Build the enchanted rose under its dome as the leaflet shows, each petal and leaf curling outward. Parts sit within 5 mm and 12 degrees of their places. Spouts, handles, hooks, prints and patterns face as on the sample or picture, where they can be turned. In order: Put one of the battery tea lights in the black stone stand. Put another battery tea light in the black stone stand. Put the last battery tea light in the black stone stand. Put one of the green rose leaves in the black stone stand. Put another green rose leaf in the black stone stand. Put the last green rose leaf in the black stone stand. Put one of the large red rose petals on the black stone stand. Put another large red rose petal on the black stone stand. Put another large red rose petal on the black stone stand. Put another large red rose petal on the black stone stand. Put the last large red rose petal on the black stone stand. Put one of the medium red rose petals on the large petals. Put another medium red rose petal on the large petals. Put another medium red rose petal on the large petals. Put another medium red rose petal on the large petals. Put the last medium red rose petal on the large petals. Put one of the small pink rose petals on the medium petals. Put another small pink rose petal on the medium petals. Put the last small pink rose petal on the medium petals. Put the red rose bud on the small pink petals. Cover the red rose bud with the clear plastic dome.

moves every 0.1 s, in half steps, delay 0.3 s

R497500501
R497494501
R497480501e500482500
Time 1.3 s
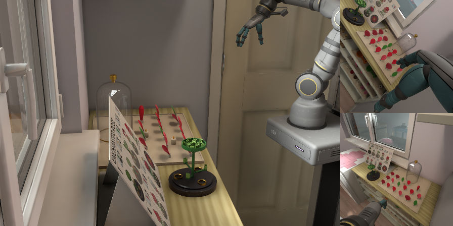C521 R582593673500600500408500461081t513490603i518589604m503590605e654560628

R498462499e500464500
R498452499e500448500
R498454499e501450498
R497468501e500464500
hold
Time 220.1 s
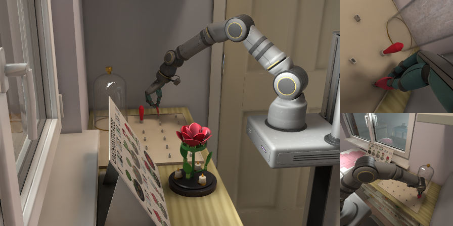C521 R488660678514597520402517487000t512533605i518544606m504546605e564571638

R498478499
hold
hold
hold
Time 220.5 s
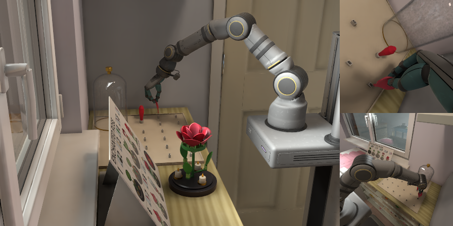C521 R487654678514597519402517487000t512535604i518544606m504546605e565569637

hold
R505492484500492500500
R511484465500482500500
R520470433500466500500
R529460403499452502500
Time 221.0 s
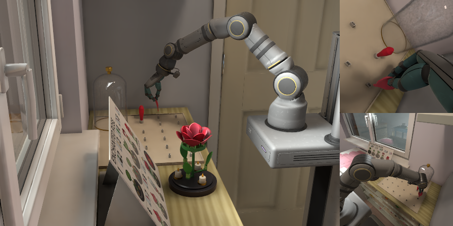C521 R487653678514597520402517487000t512535604i518544606m504546605e565569636

R535450379499438502500
R540444364496430502500
R542440356496424502500
R544440352496422502500
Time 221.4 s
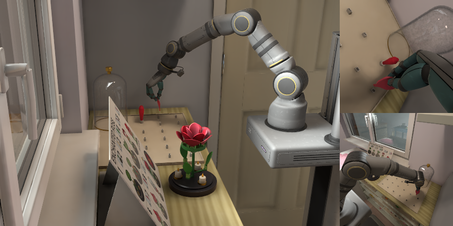C521 R490649669511597521405516472000t512535604i518544606m504546605e570564635

R545440351496422502500
R544440352497422501500
R543438351496422500500
R543438351496422500500
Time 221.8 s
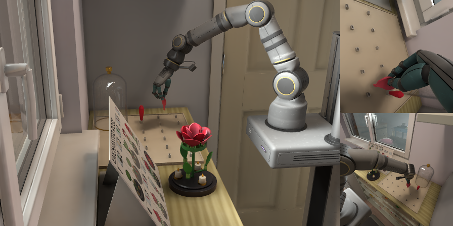C521 R496640647500597523423514437000t512535604i518544606m504546605e580556629

R544438352496422500500t502510497m500496498
R543438354496422500500
R542438353494422499500
R542438353494422499500
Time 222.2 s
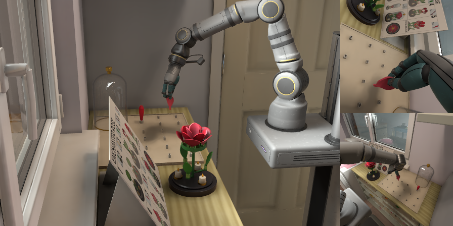C521 R504629620489598518462513408000t512535604i518544606m504546605e588551621

R542438353494422499500
R541438355496422500500
R542440356495422497500
R541440357495422497500
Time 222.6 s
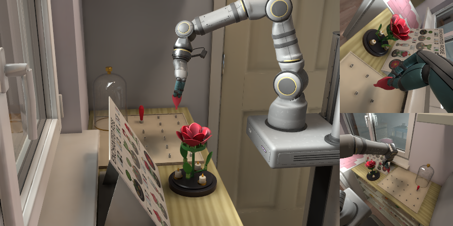C521 R510620599483598511499511401000t512534605i518544606m504545605e590550618

R540442356495422497500
R540452356497424498500
R538488363497428498500
R534532378497436498500
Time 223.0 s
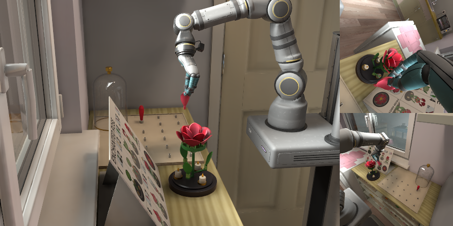C521 R517610575481598501541508409000t512534605i518544606m504545605e587551615

R524578415497454498500
R513602450498472499500
R507598481
R503576495
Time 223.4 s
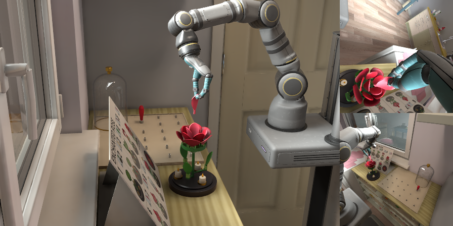C521 R524608550485598491577506437000t512534605i518544606m504545605e573557610

R499544502
hold
hold
R501500503
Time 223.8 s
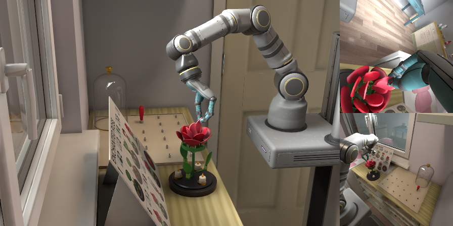C521 R525622545486598490582506443000t512534605i518544606m504545605e570560609

hold
hold
R498502503
R499504506502500501500
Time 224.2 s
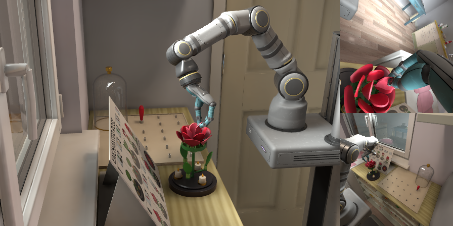C521 R525624545486598489582506443000t512534605i518544606m504545605e569560609

R499508506
R499510506502498501500
R498514503
R499516502502500501500
R500516500502500501500
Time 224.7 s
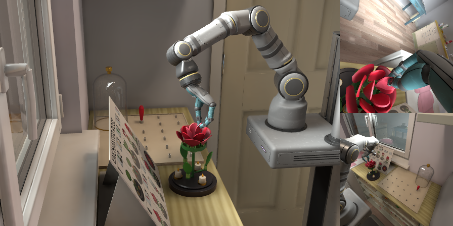C521 R525625546485598490582507443000t512534605i518544606m504545605e569560609

R500516500t503510496
hold
hold
hold
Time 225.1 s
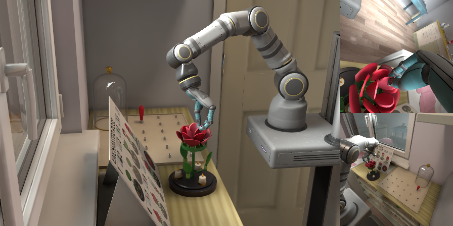C521 R525628546485598491582507444000t512534605i518544606m504545605e569560609

Rt502508498i499494498m500498499
Rt501503499i500498499m500499499
Rt500499500i500501500m500501500
Rt500499500i500501500m500502500
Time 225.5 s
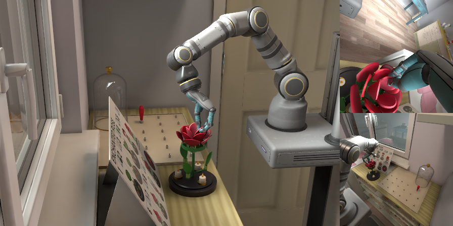C521 R525629546485598491582508444000t513534604i518544606m504545605e568561609

Rt500498500i500502500m500502500
Rt500498500i500502500m500503500
Rt500498500i500503500
Ri500503500m500501500
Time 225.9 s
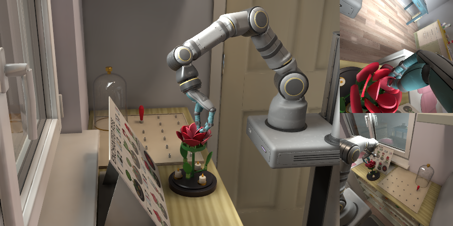C521 R525629546485598491582508444001t512533605i518546606m503547605e568561609

R501496503
R502484504
R504468505
R508444507
